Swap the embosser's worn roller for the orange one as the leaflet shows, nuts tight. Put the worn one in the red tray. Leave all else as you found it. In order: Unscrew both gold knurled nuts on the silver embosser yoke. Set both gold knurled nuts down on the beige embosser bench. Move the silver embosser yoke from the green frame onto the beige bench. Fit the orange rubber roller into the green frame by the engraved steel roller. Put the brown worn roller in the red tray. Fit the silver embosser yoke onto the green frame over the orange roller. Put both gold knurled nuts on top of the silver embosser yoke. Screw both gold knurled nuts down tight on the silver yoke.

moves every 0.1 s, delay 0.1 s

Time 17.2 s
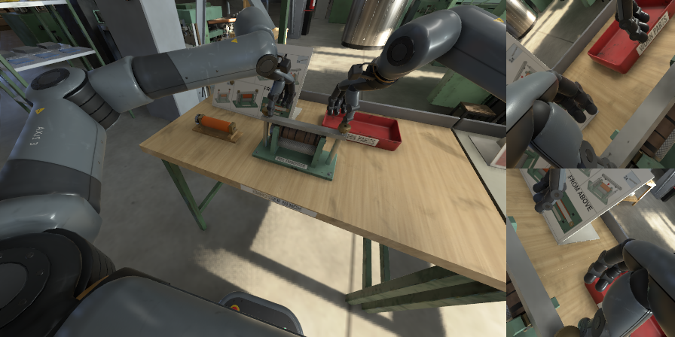C548 R560568362500600500490500600041t511523622i527580624m506580624r484580621e612538266 L521568377500600500431500428059t520496624i527420624m506420624r484420621e424537320

R495501484t505492501 L492499513t497491499
R504501485t502489501 L486500511t494495499
R511501490t499488501 L482501507t492500500
R515500494t496489501 L480502501t492506500
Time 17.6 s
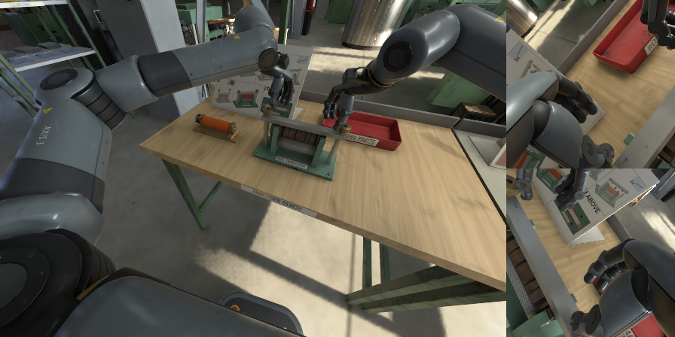C548 R557568356500600500491500600042t521521623i527580624m506580624r484580621e614537263 L519568382500600500431500427041t523477623i527420624m506420624r484420621e425538321

R512500488t493493500 L483502494t492512501
R505500482t493500500 L489503487t495517502e485498493
R500499485t496502500 L499502483t498520502e491496495
Rt499503500 L504501481t502517501
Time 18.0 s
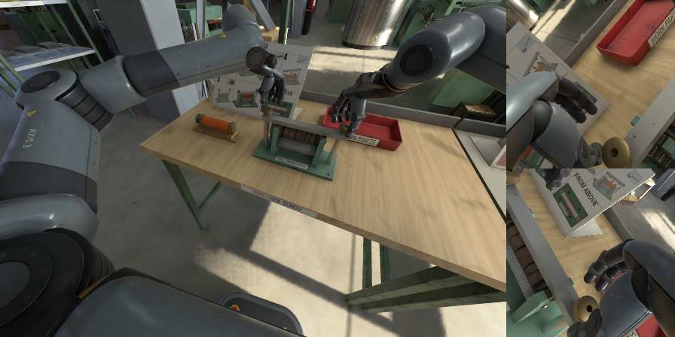C548 R561568350500600500491500600054t517509623i527580624m506580624r484580621e618537257 L513568381500600501431500427041t511477622i527420624m506420624r484420621e419537318

Rt501504500 L501500480t506510500
R502501500 L494500482t506503500
L493500488t504496500
L495500495t502493500
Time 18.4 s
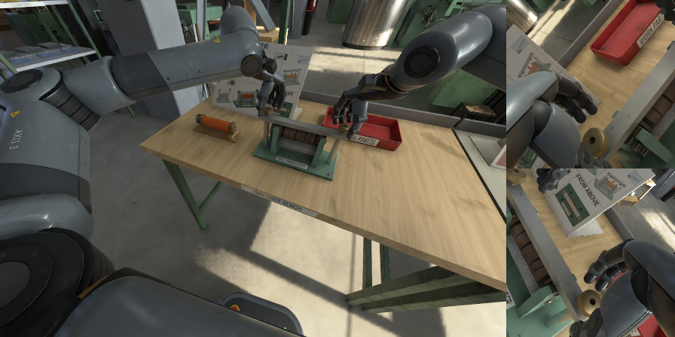C548 R561568349500600500491500600051t516513624i527580624m506580624r484580621e618537256 L512568374500600501431500428058t515495623i527420624m506420624r484420621e415536316

Lt501492500
hold
L500500500
hold
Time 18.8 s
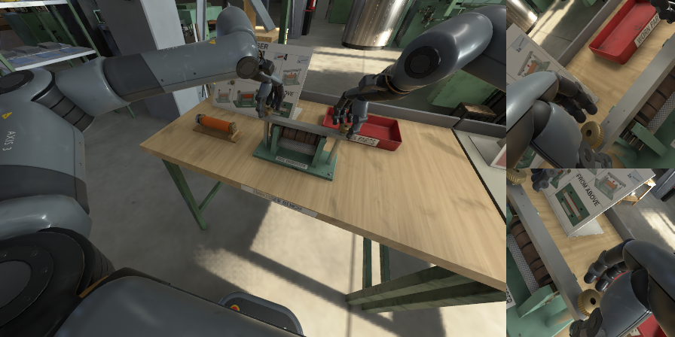C548 R561568349500600500491500600050t517513624i527580624m506580624r484580621e618537256 L511568372500600500431500428051t517488623i527420624m506420624r484420621e414536315

hold
hold
Rt500505500i499495500m500495500r501494500 Lt500495500i499505500m500505500r501506500
Rt500511500i499489500m500489500r501489500 Lt500489500i499511500m500511500r501511500
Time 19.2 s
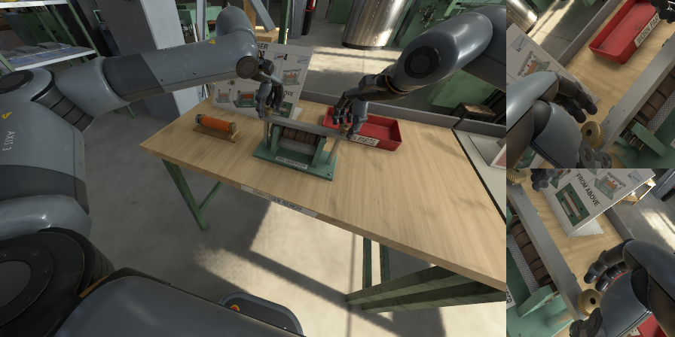C548 R561568349500600500491500600050t517513624i527579624m506580624r484580621e618537256 L511568372500600500431500428050t517487623i527420624m506420624r484420621e414536315

Rt500512500i499488500m500488500r501488500 Lt500489500i499512500m500512500r501512500
Rt500511500i499489500m500488500r501489500 Lt500490500i499511500m500512500r501512500
Rt500508500i500496500m500495500r501494500 Lt500491500i500504500m500505500r500505500
Rt500498500i500496500m500501500r500496500 Lt500500501i500504500m500499500r500504500
